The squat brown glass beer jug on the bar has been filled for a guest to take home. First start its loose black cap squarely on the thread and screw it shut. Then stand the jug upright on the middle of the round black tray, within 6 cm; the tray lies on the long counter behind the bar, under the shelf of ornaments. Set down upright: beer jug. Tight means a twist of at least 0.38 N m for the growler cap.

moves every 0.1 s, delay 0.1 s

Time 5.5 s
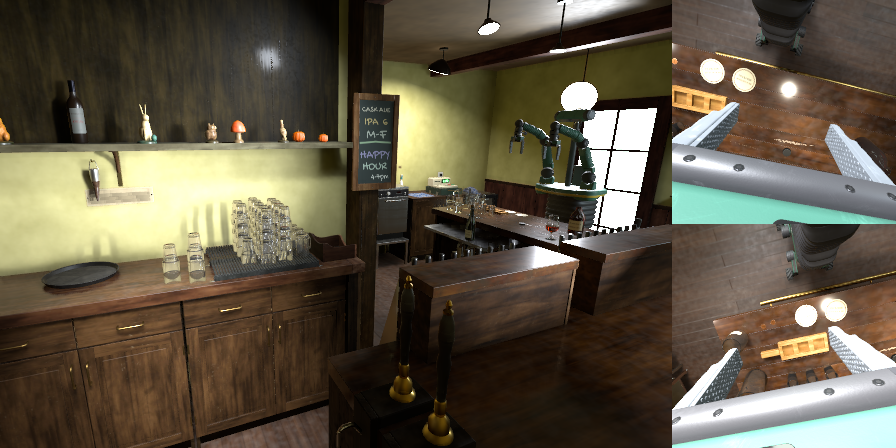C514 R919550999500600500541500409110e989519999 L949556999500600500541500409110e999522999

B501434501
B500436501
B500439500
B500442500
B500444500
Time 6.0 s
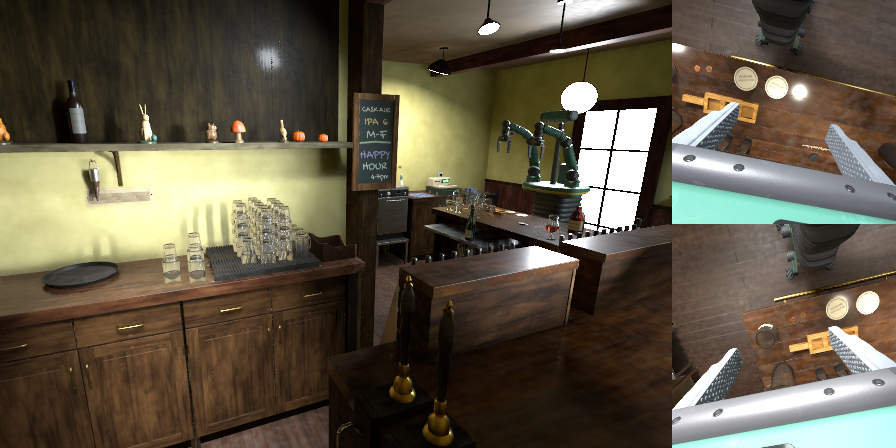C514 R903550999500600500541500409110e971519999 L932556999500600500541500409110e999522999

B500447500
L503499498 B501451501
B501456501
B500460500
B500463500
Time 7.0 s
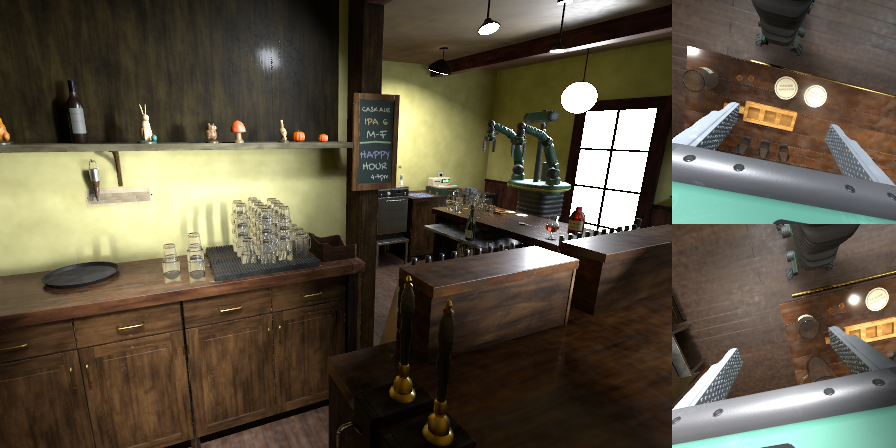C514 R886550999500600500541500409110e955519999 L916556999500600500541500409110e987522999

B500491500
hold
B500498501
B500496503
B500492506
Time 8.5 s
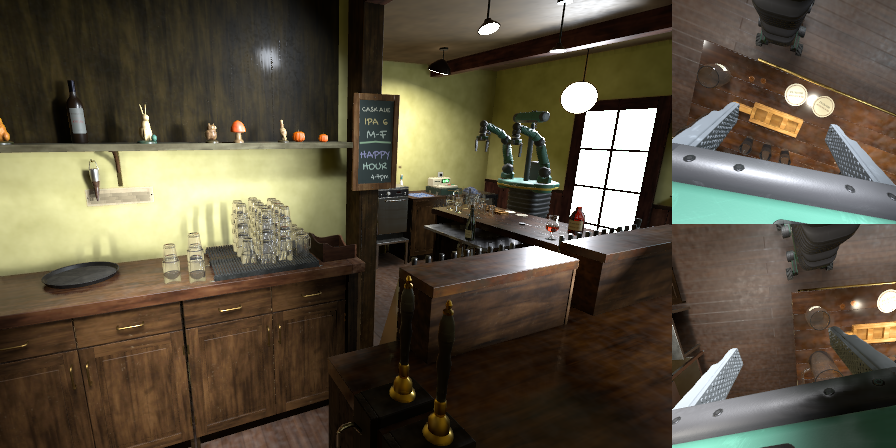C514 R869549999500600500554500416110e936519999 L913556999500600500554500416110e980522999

B502451536
B502448538
B502446540
B502443542
B502441544
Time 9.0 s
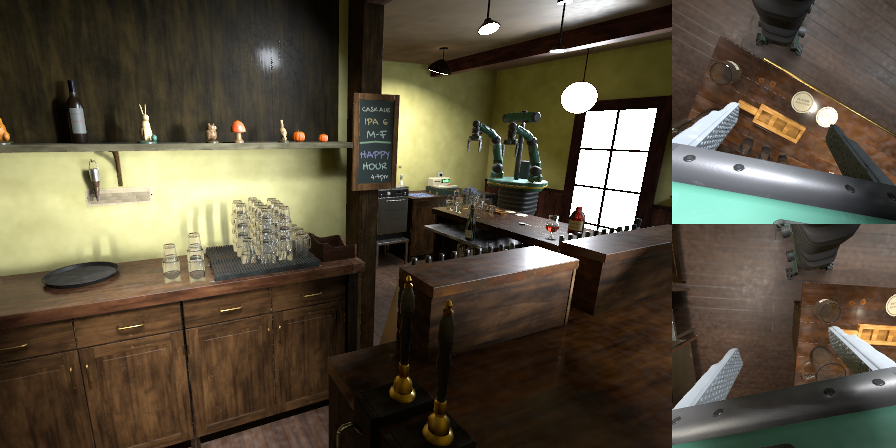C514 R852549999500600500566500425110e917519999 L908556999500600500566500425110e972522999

B502439546
B503436547
B503434548
B503433550
L498499502 B503431551
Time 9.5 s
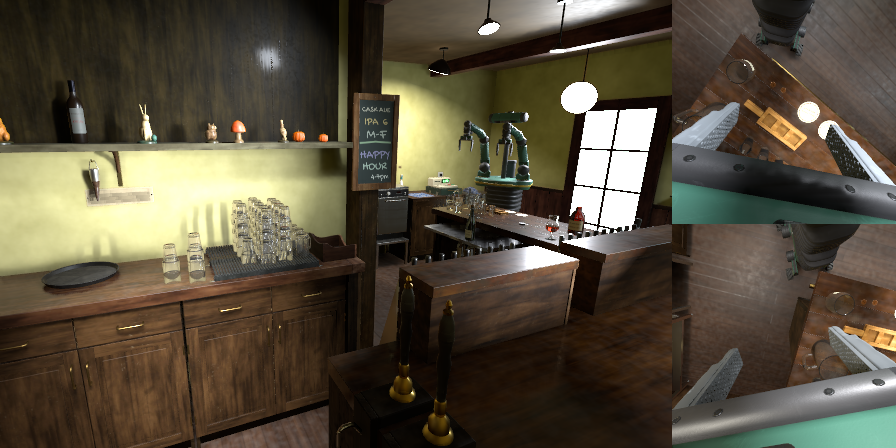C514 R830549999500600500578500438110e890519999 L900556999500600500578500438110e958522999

B504429552
B504428553
B504428554
B503427554
B503427554
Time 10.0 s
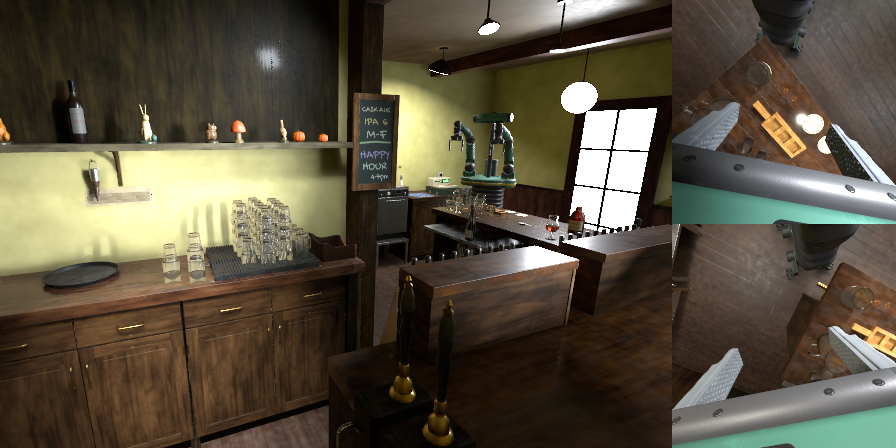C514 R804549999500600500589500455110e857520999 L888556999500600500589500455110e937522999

B504426555
B504426555
B504426555
B504427554
B504427554
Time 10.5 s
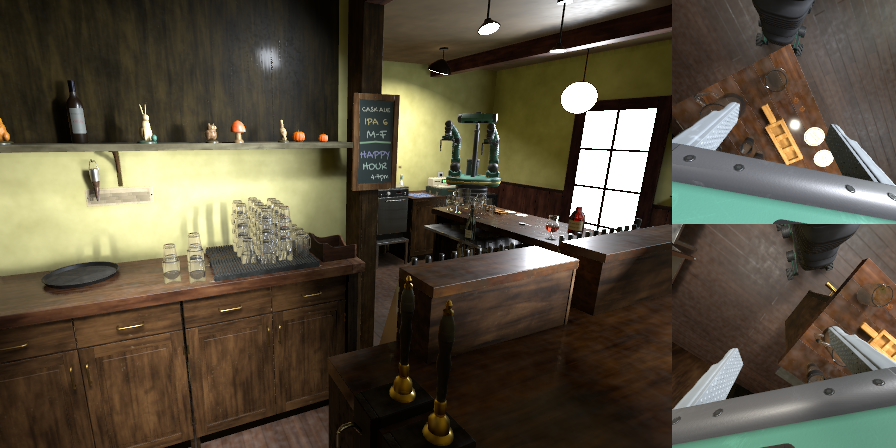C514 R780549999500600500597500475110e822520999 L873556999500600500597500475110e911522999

B503427554
B503428553
B503430552
B503432551
B503433549
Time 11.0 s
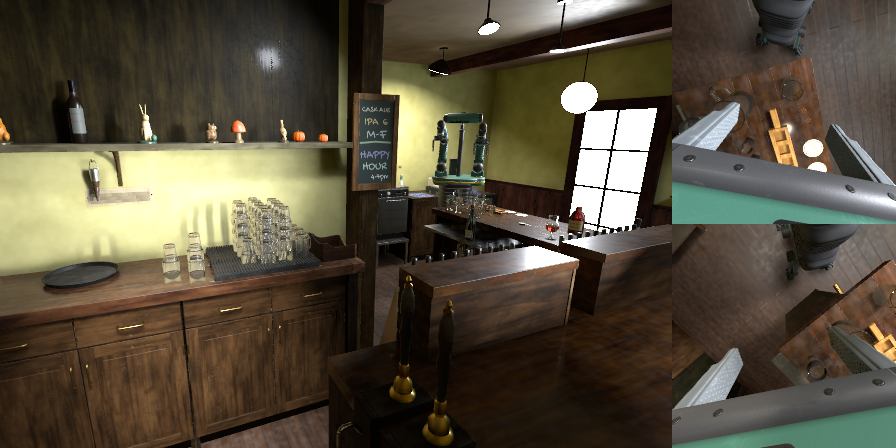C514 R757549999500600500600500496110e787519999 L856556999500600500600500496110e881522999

B503435548
B503437547
B503439545
B503441544
B502444542
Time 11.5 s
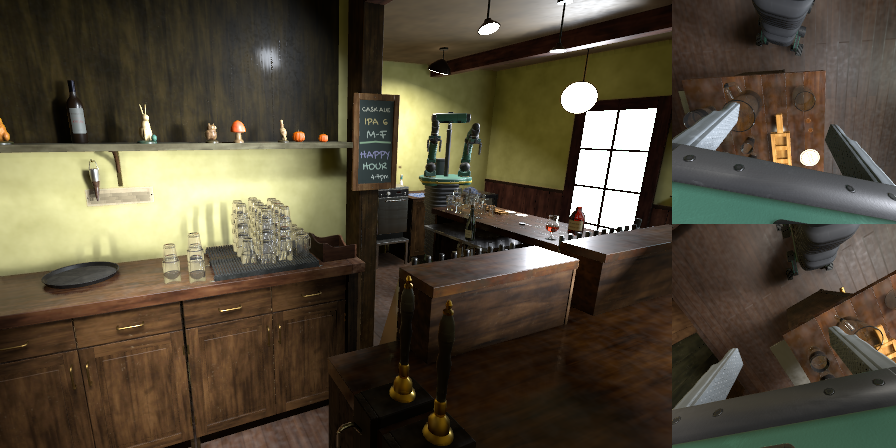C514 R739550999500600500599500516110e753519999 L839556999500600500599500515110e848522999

B502446540
B502449537
B502452535
B501456533
B501459531
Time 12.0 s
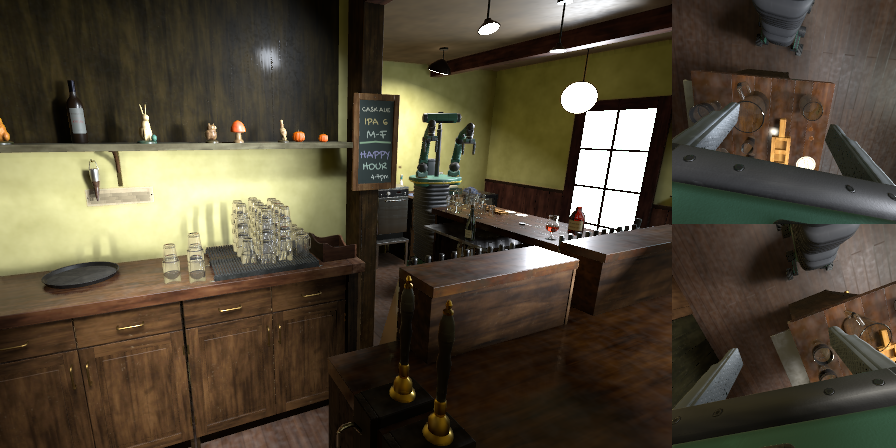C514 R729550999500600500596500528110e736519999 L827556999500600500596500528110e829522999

B501462528
B501465526
B501469523
B500473520
B500477517
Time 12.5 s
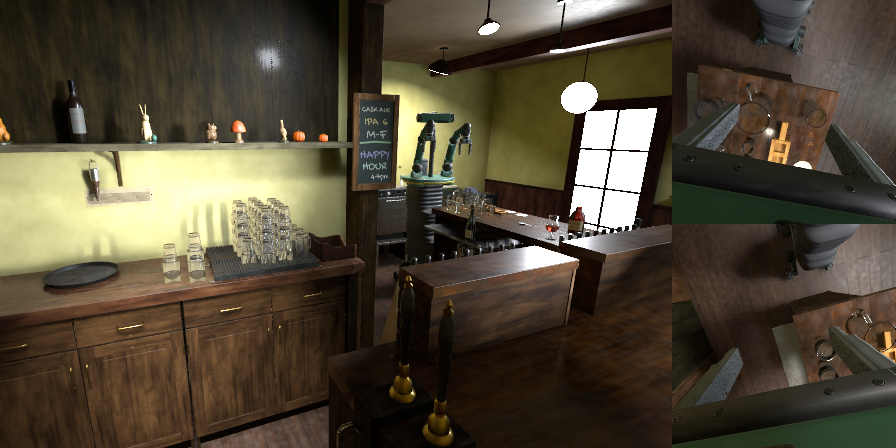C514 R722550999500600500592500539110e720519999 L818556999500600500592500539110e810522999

B500480515
B500484512
B500488509
B500492506
hold
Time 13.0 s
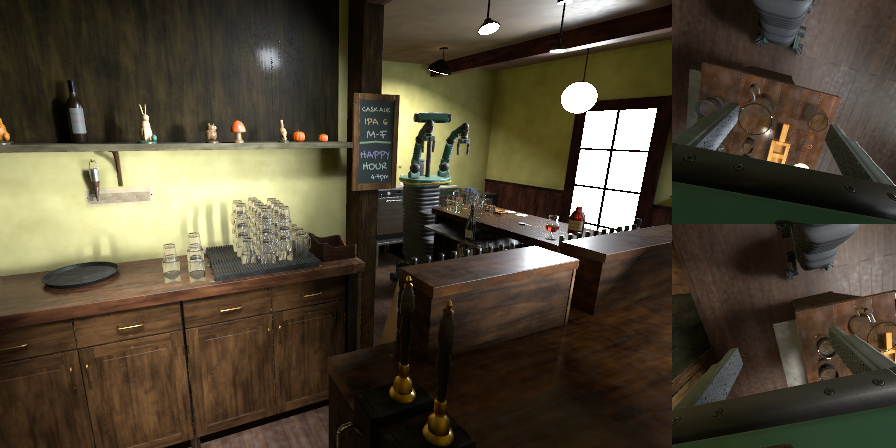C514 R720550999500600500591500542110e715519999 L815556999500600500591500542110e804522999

B500498501
B500496503
B500492506
B500488508
B501484511
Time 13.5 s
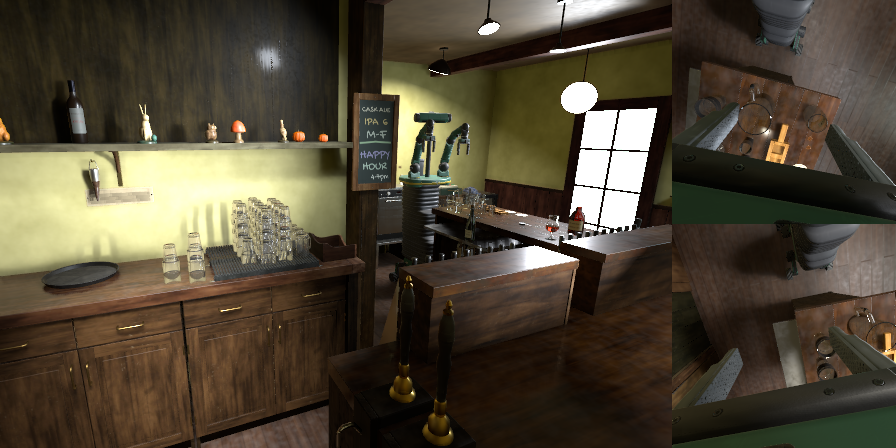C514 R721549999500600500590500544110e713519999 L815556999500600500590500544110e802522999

B501480515
B500476518
B500472520
B501468522
B501465525
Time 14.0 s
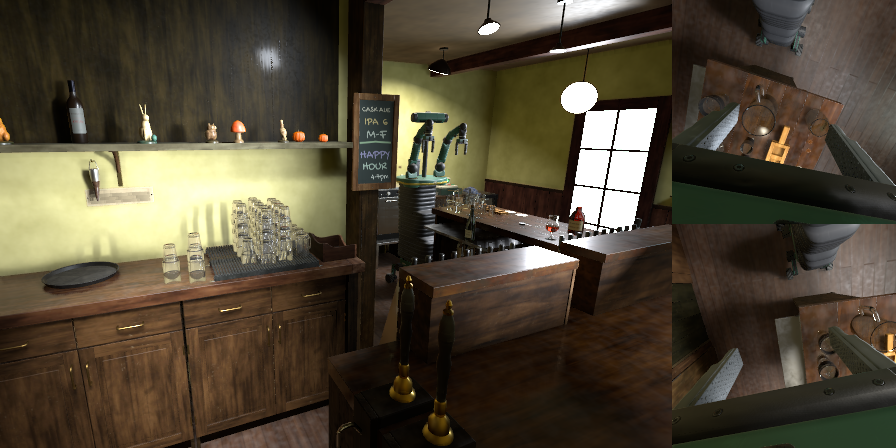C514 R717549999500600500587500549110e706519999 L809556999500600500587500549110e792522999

B501462528
B501459531
B501455533
B501452535
B502449537
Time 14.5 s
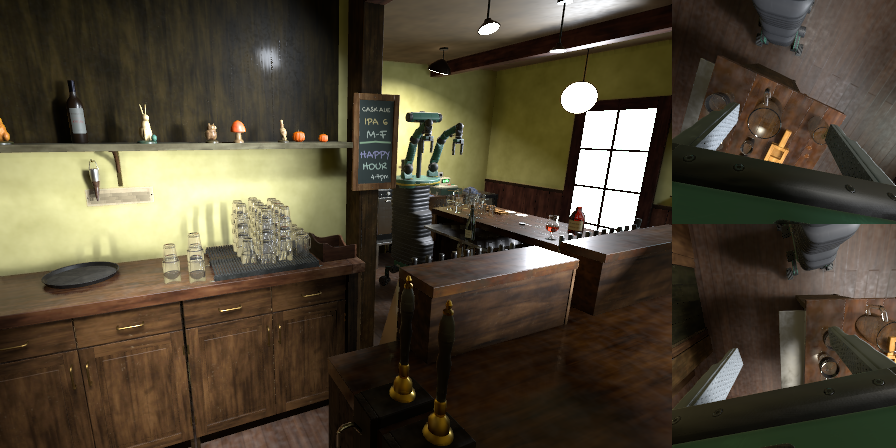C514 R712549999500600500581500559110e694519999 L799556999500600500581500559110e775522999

B502446539
B502443541
B502441543
B503439545
B503437546
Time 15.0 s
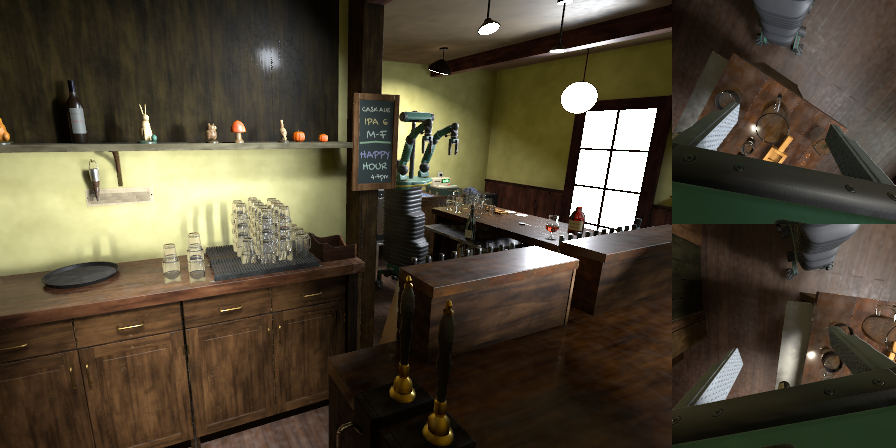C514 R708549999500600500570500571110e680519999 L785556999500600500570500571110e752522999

B503434548
B503432549
B503431550
B503430551
B504429552
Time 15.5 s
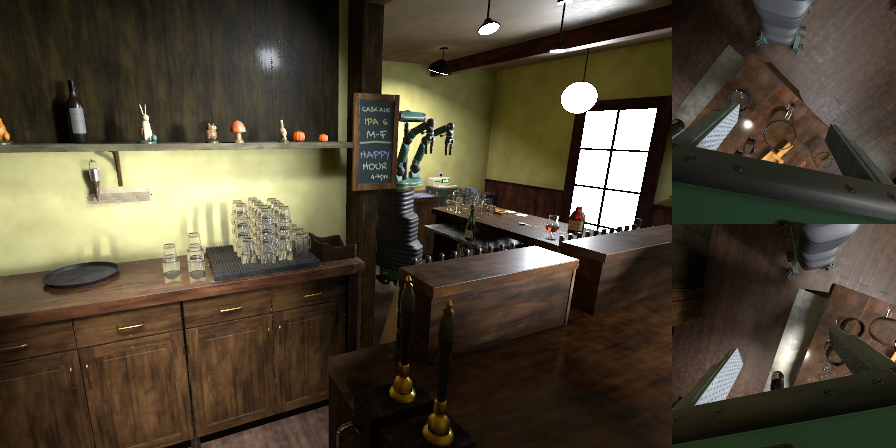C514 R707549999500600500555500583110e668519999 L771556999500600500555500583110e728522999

B504428553
B503427553
B503426553
B504426554
B504426554
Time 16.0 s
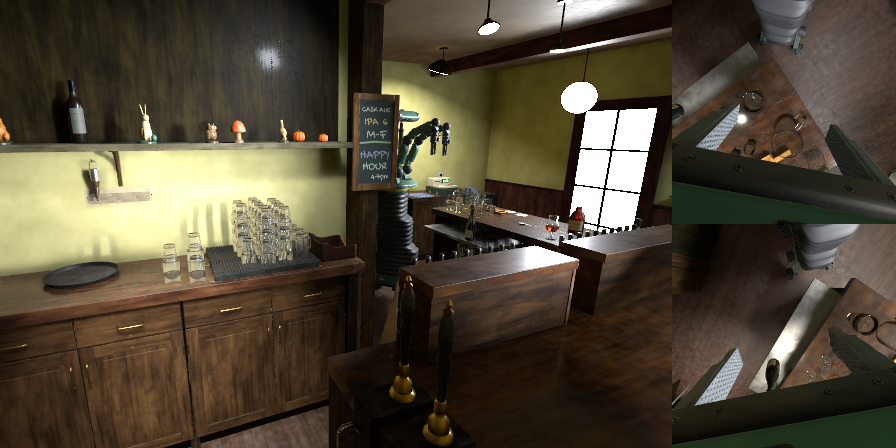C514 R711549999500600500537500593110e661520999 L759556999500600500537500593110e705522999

B504426554
B504427554
B503427553
B503428552
B504429552
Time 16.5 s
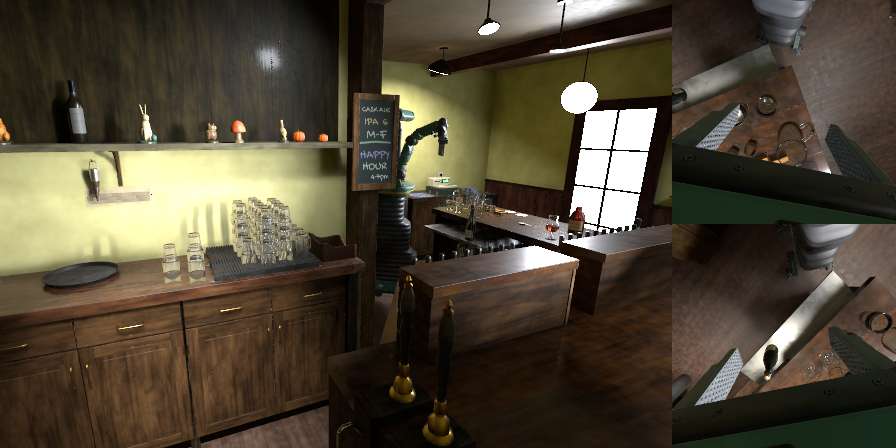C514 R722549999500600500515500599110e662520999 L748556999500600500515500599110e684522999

B504430551
B503431550
B503433549
B503435547
B502437546
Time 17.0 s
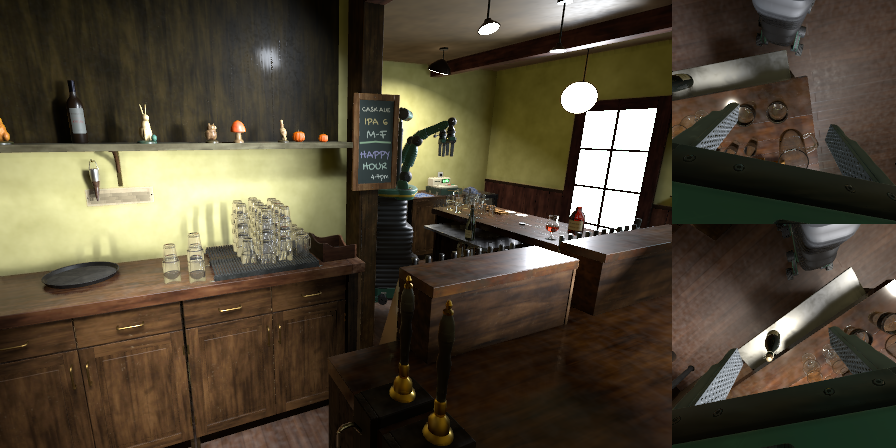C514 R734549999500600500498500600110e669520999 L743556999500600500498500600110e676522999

B502439545
B503442543
B503444540
B502447538
B501449537
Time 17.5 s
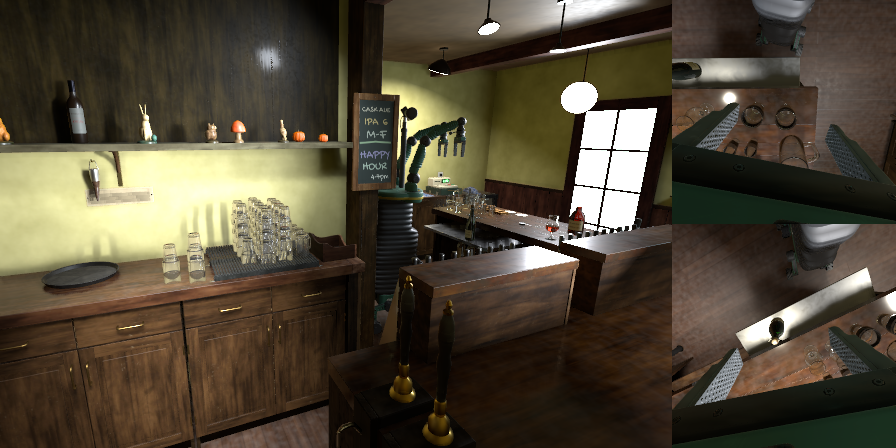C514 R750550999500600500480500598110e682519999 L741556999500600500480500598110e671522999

B501452535
B501456533
B501459530
B501462527
B501466525
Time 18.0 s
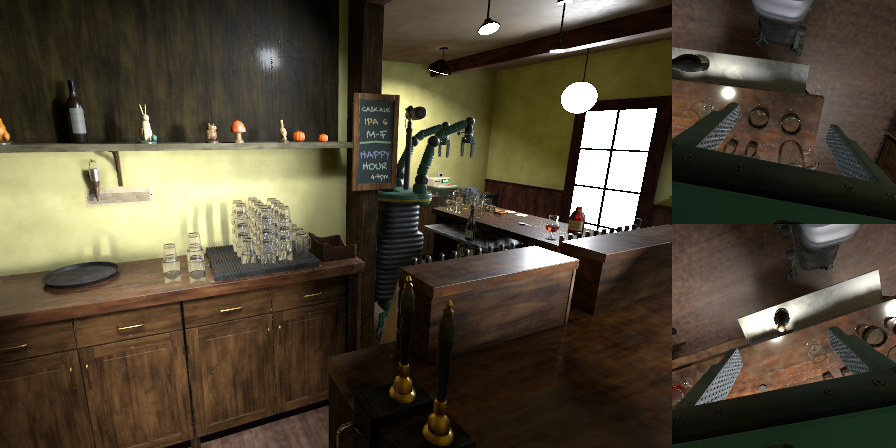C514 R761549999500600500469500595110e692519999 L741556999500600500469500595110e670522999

B501470522
B501473520
B500477517
B500481514
B500484511
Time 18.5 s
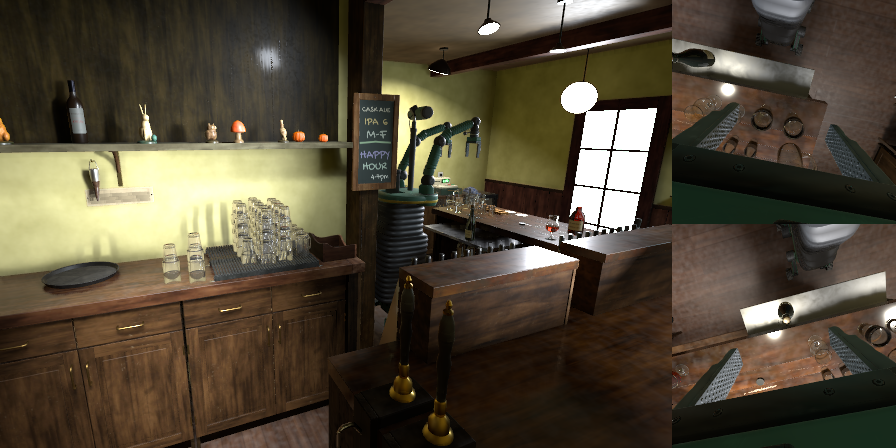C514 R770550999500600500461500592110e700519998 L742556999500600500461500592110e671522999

B500488508
B500493505
B500497503
hold
hold
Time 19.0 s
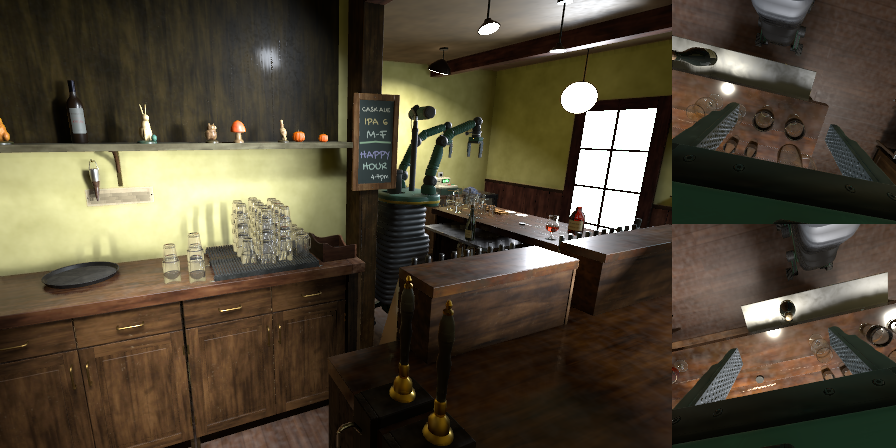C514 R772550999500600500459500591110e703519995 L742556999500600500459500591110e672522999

hold
hold
hold
hold
B501496501
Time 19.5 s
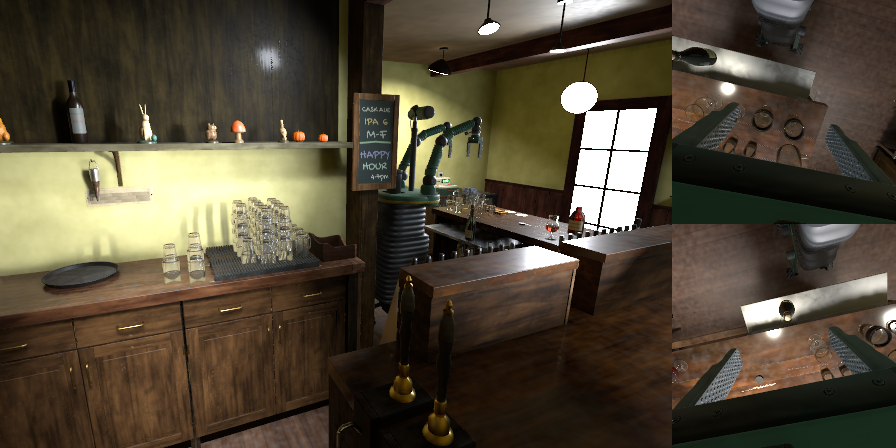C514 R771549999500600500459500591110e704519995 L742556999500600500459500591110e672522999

B504487505
B507475509
B511465512
B514455516
B516448518
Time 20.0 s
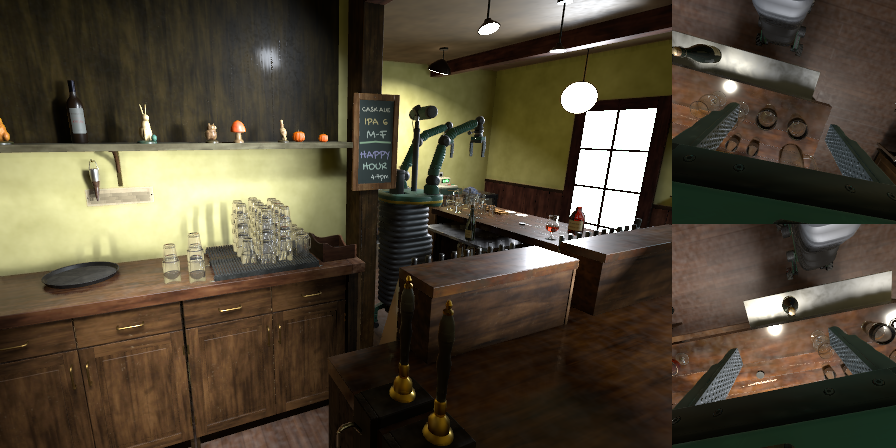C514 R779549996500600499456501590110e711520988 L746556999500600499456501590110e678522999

B518443520
B519440521
B519440521
B518443521
B517447520
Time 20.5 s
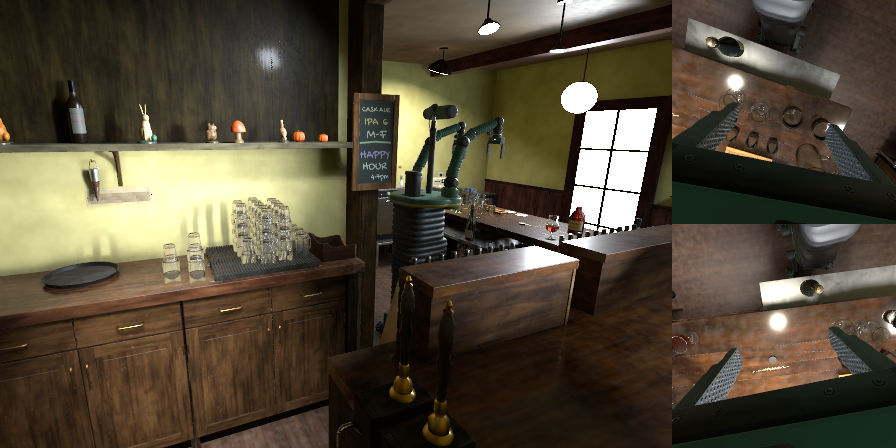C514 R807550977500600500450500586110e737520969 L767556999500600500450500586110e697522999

B515452517
B512460514
B509471510
B505482506
B502492503
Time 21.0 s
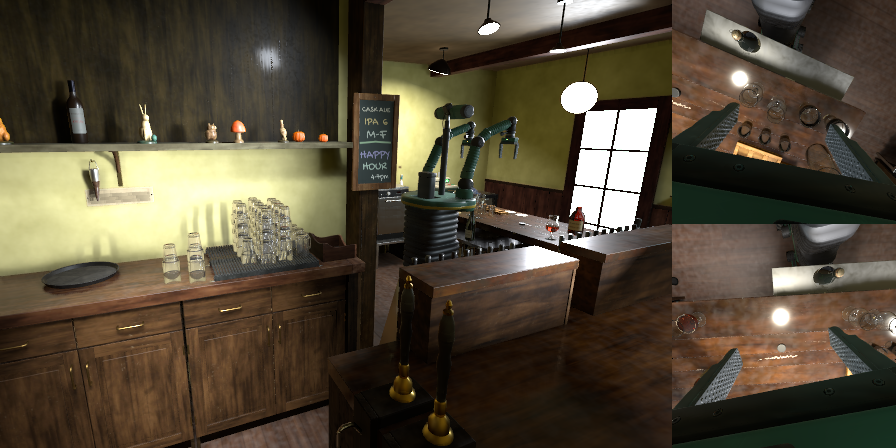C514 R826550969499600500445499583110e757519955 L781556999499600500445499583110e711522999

hold
hold
hold
hold
hold
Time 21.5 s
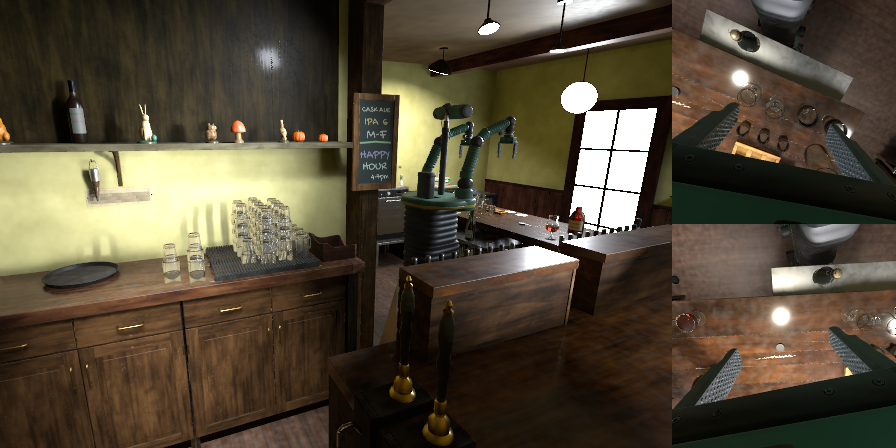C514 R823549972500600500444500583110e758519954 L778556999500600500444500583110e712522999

hold
hold
hold
hold
hold
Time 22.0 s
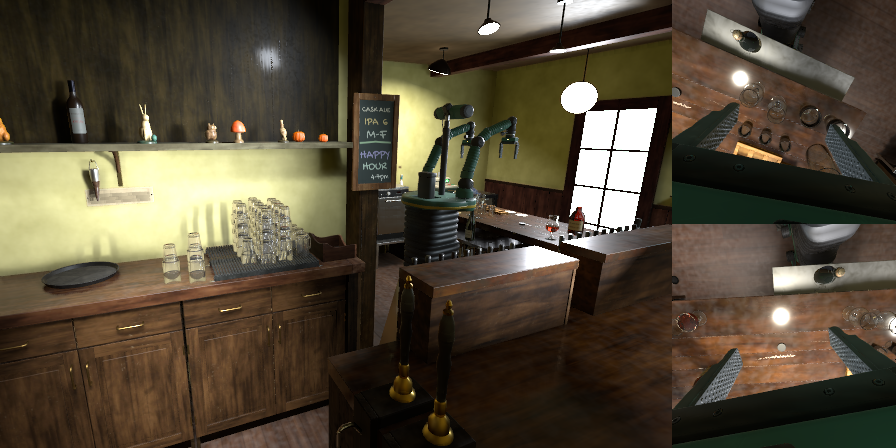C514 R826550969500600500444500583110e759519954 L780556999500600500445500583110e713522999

R500505503500497500495 L500503500501501497500
R506514504500492500490 L504508496502503495500
R512527505500488500500 L509514491503506491500
R517537505500485500495 L514519487504508487500
R520543506500483499500 L517523485505509484500
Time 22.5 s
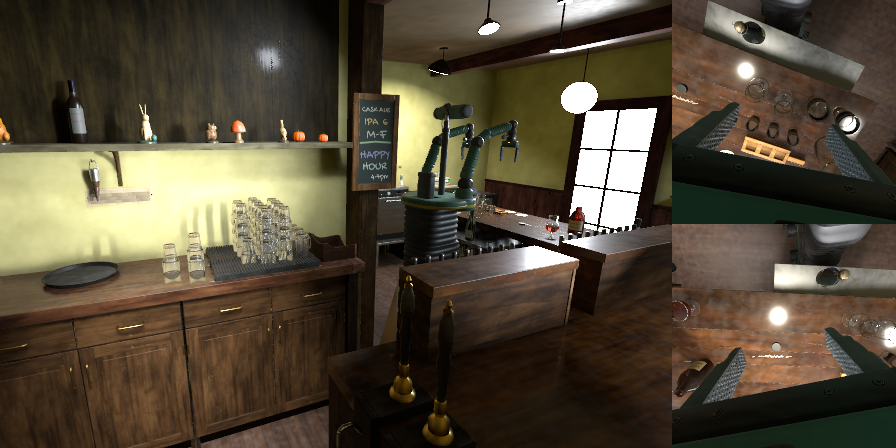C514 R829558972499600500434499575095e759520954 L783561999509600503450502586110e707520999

R521545507500483499495 L517524484505509483500
R522546508500483499500 L517524484505510483500
R522546508500483499494 L518524484505510483500
R522547509500483499500 L518524484505509483500
R522547509501482499495 L518524483505509483500
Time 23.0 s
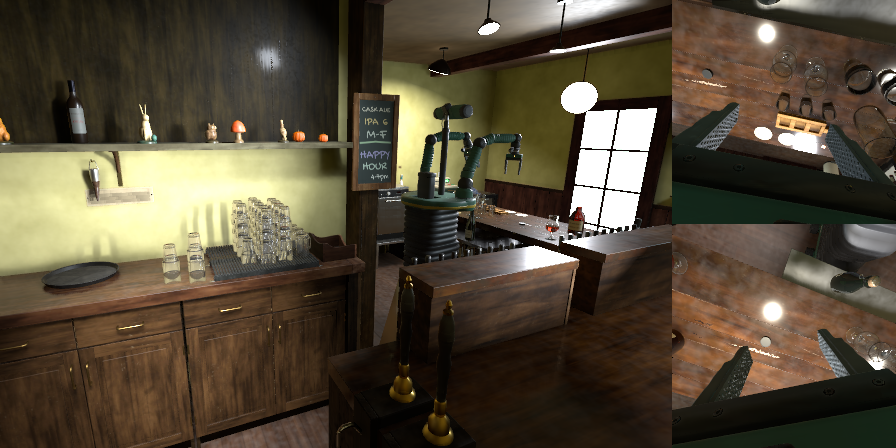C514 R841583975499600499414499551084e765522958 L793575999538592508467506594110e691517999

R523547508501482499500 L518524483505509482500
R523546507500483499495 L518523483505509482500
R522546508500483499500 L518523483504508482500
R522546509500483499496 L518523483504508482500
R523547508500483499500 L517523483504508482500
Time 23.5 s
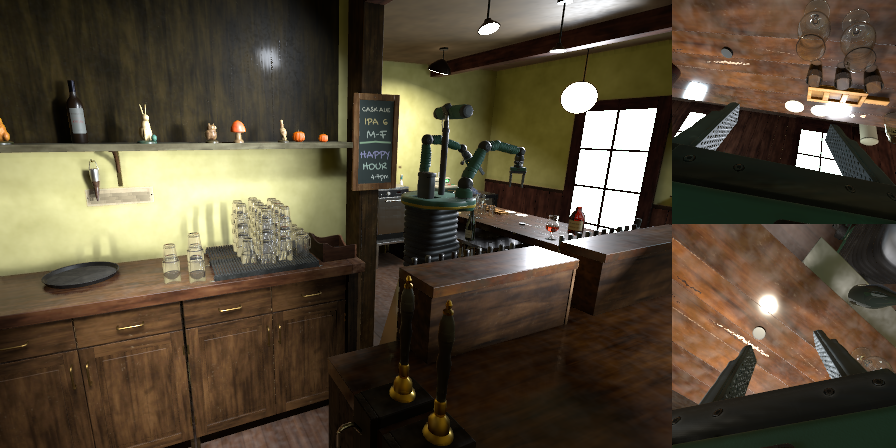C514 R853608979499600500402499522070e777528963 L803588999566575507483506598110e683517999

R523547509501483499500 L517523482504507482500
R523547508501483499500 L517523483505506482500
R523546508501483499500 L517524483505506482500
R522547508500482499500 L517523481503507482500
R521547508500482499500 L515521481502506483500e547507496
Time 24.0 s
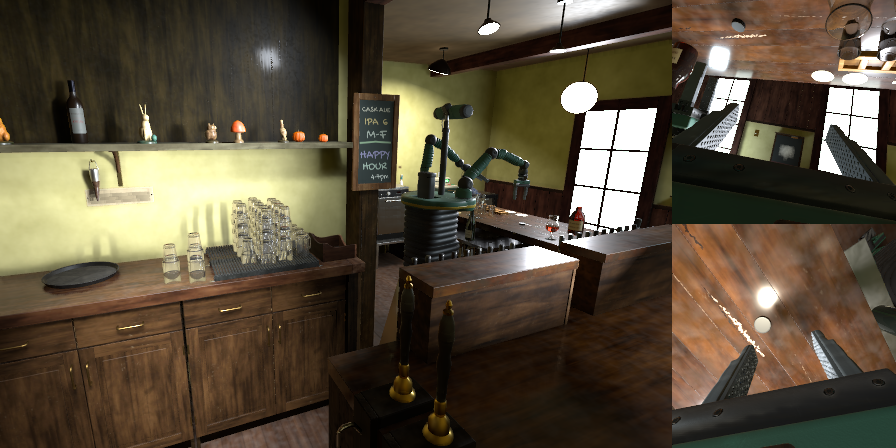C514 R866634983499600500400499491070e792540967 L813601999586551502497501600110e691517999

R519548508501483499500 L511516485501504486500
R517549507501483499500 L506510490501502491500
R514547505500483498500e520534506 L501505496500501495500
R510543504500483498500e518533505
R506533504501486499500e513527503 L497498501
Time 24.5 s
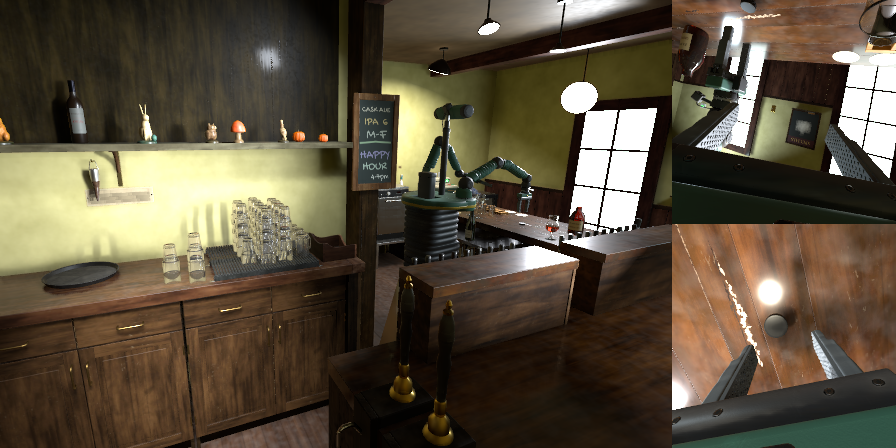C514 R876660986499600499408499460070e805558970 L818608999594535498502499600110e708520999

R503522503501490499500e509519501
R501509501
hold
R499498500500500499500
hold
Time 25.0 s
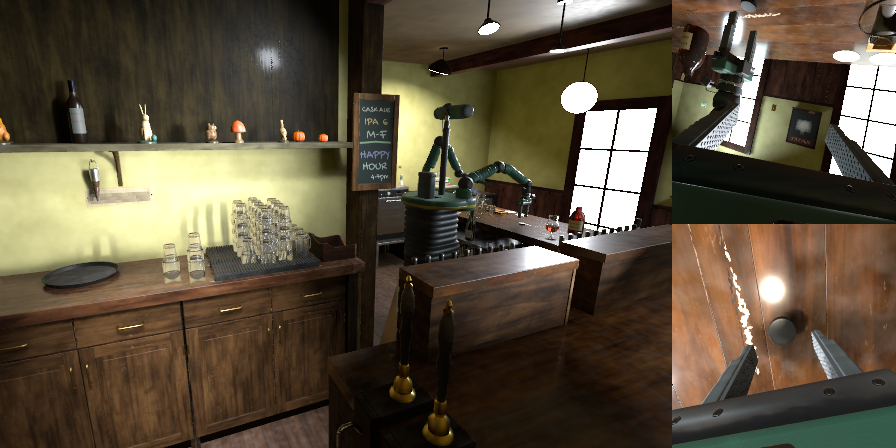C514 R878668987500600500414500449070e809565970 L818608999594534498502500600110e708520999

hold
hold
hold
R497496500 L497498500
L497497500
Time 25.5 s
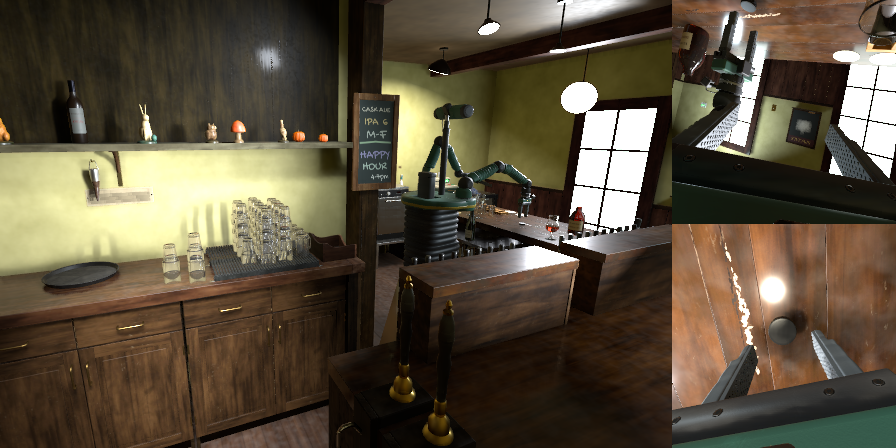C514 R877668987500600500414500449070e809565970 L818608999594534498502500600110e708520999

hold
hold
hold
R499503500500500500497
R499509500 L498499500
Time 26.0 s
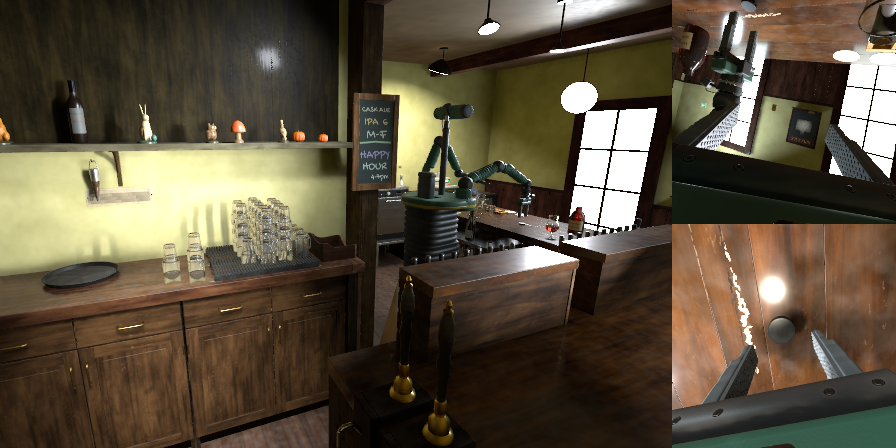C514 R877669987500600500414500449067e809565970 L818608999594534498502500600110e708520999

R500517499500500500496
R500523499500500500495
R500523499
R500518499
R499514499
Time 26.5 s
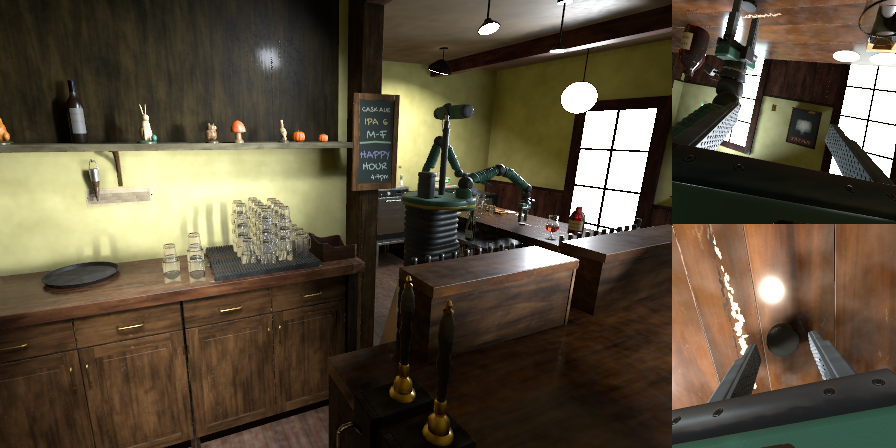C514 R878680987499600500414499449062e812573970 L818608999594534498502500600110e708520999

R499510500
R499504500
hold
R498498500
R498498500500500499469
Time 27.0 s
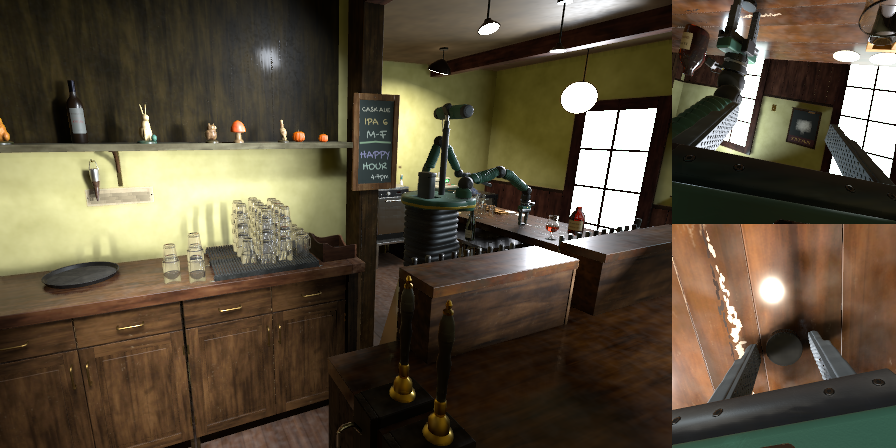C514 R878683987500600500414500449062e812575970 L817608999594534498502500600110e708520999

hold
hold
hold
R498497500500499500500
R498490501500496500500
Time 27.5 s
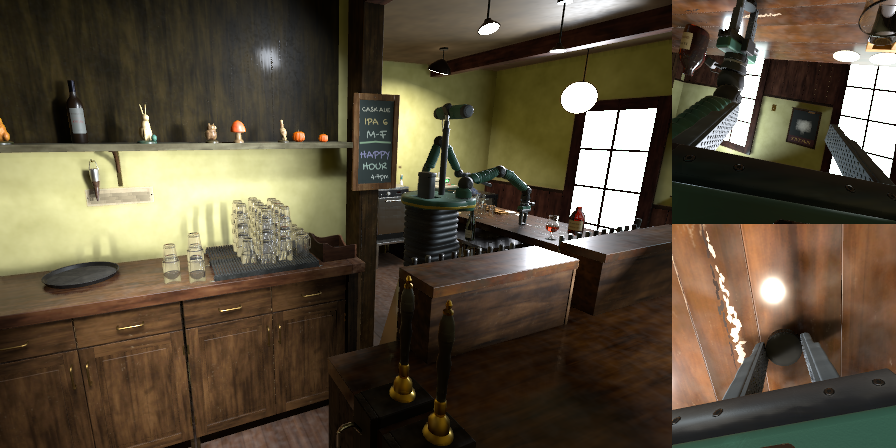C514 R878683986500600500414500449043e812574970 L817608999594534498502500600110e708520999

R496480503500492500500
R492467508500487500500
R487457514500483500500
R481453521499481501500
R477454527499480501500
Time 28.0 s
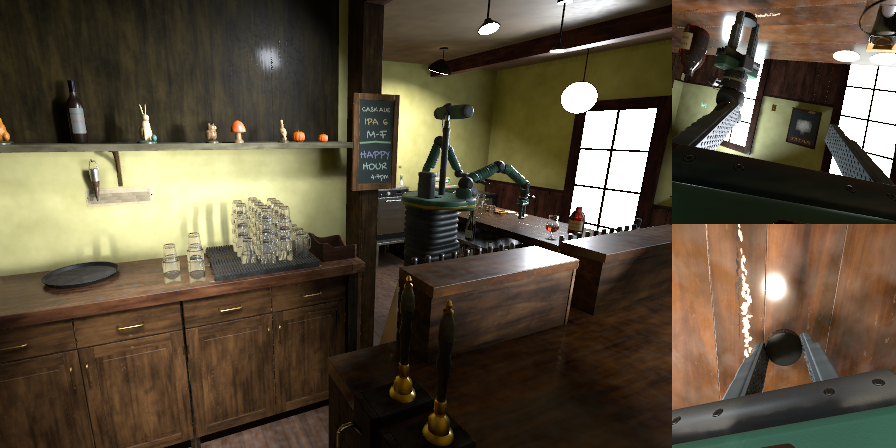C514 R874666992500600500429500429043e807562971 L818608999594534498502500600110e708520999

R475456529500480501500
R474457530500481501500
R475457530500481500500
R475457531500481500500
R474457530500481501500
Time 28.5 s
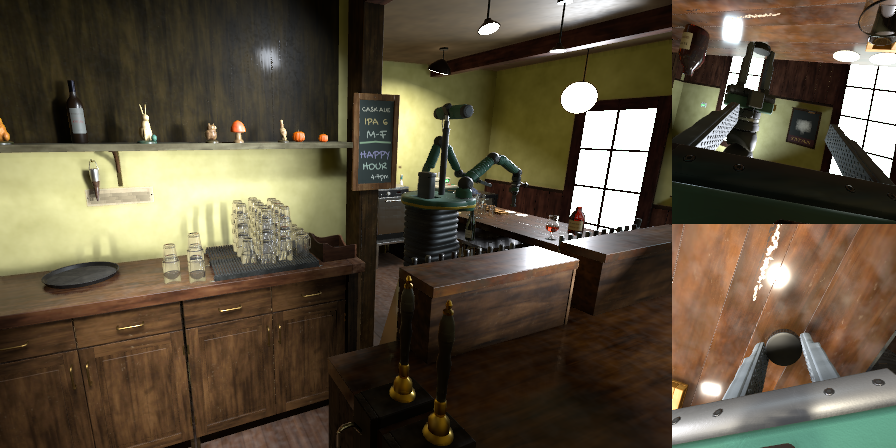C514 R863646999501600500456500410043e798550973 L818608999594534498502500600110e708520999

R474457530500480501500
R475458530500480500500
R474459531500481500500
R472462533500481500500
R471467535500481501500
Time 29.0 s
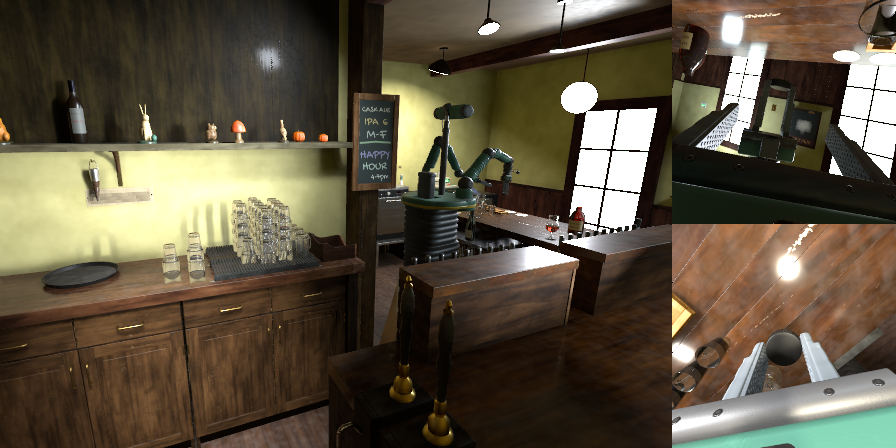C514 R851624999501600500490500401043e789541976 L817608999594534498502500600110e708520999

R469475538500481501500e489501517
R469485538500482500500e490504518
R475492530500485500500e493504514
R483496520500489500500e497505509
R491497510500494500500
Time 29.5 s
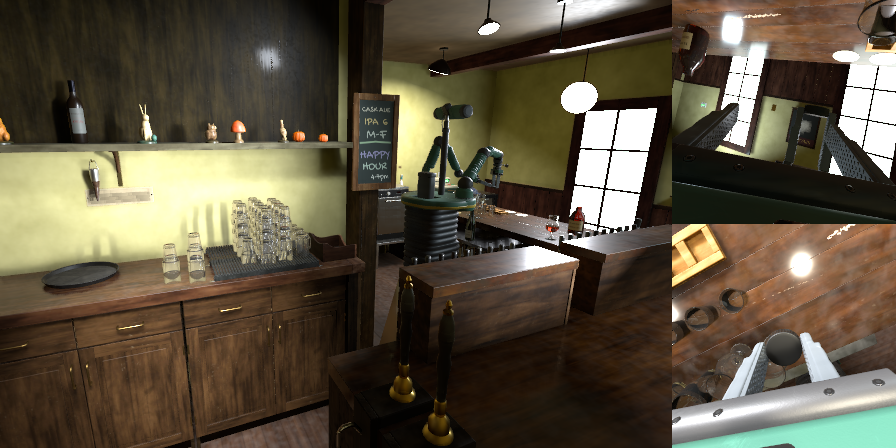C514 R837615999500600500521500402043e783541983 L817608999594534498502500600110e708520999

hold
hold
hold
hold
R498499499
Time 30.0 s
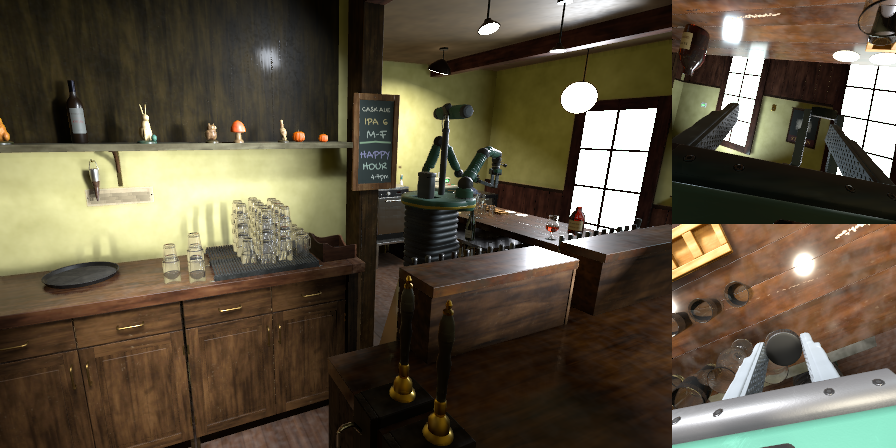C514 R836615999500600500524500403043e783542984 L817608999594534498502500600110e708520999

B500499500
B500495499
B500488499
B499480498
B499472497
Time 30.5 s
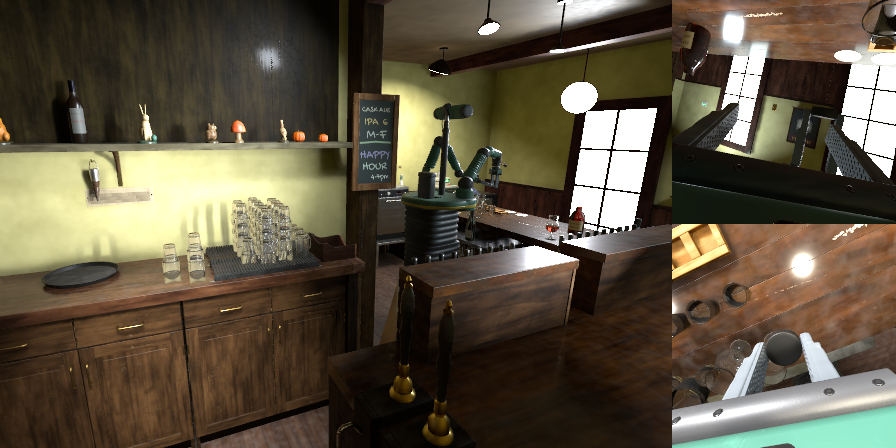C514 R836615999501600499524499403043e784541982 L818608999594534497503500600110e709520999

B499464497
B499456496
B498450495
B498445495
B498441495
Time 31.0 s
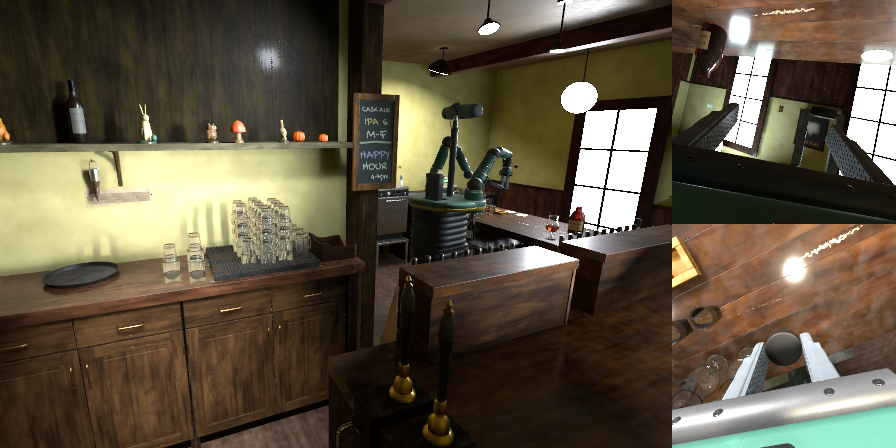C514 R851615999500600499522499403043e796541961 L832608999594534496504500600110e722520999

B498438494
B498435493
B498432493
B498431493
B497431493
